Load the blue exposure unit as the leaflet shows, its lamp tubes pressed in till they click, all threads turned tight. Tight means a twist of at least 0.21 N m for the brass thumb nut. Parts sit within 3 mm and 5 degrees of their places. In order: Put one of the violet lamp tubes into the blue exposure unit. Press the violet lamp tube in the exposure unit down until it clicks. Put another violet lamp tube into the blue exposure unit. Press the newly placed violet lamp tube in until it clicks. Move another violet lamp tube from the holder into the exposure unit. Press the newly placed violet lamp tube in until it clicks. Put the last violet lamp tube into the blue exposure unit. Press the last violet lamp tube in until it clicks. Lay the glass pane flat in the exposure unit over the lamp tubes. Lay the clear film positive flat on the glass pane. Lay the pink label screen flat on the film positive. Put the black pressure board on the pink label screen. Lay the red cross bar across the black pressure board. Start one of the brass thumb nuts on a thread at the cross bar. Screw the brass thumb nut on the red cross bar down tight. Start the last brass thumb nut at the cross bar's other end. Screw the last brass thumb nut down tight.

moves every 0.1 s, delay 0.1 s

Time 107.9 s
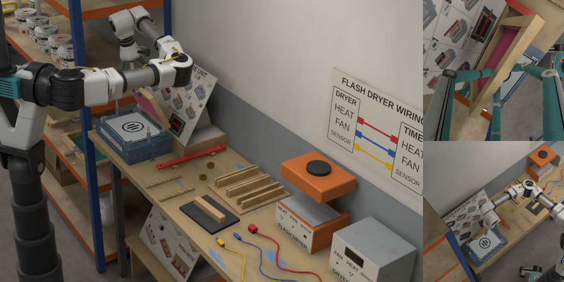C530 R436766808520597511419523446035t500495696i525523700m475523700e476711729

R479505524
hold
hold
hold
hold
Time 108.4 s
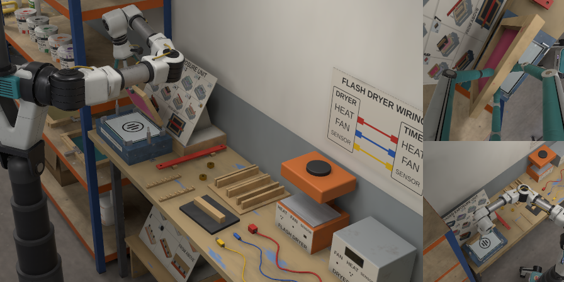C530 R430768817520597512419523446035t500495696i525523700m475523700e469711738

hold
hold
R499499499
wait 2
R496500496
R493503495
R493507495
R496510497
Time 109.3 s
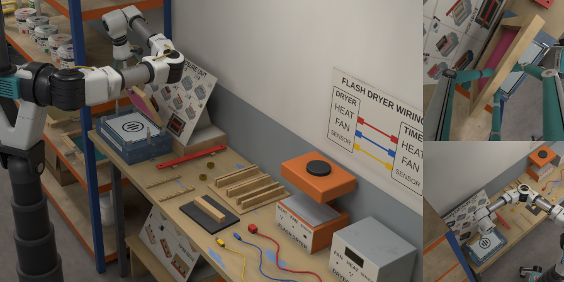C530 R429769816520597512419523446035t500495696i525523700m475523700e469712738

R497513498501500499500
R497514498502500498500
R493514496503500495500
R489514494505500493500
R486513492506500490500
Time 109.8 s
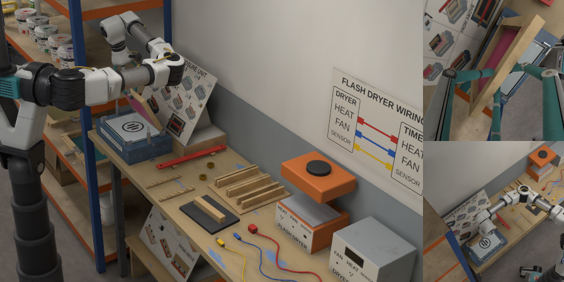C530 R428774815522597514419526447035t500495696i525523700m475523700e469714737

R485513490506500490500
R487510491506500491500
R490508493504500493500
hold
R496502498
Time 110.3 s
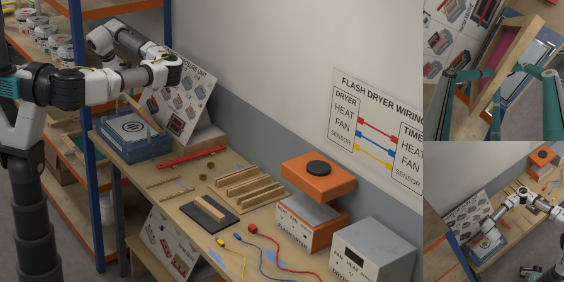C530 R425779813533592521423539449035t500495696i525523700m475523700e467716739

hold
R498499499
hold
hold
R498500499t500509497i499495500m501495500
R497502499t500501500i500500501m500500501
